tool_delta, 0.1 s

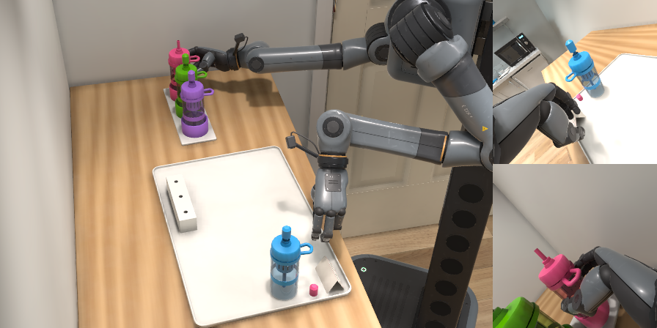R -184 1094 1731, -78 25 -58, -60 0 80, 50, tips 17 12 124, 26 78 125, 6 78 125, -14 43 57. L 151 1093 1102, -9 100 0, -3 -1 100, 24, tips 16 -26 123, 25 -67 124, 6 -67 124, -13 -40 66. Camera 1183, 0 64 77, 100 0 0

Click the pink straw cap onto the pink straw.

R500500500500500500485t503531494i500486498m499484496r500500500 L493467503502502491501t500500500i500500500m500500500r500500500
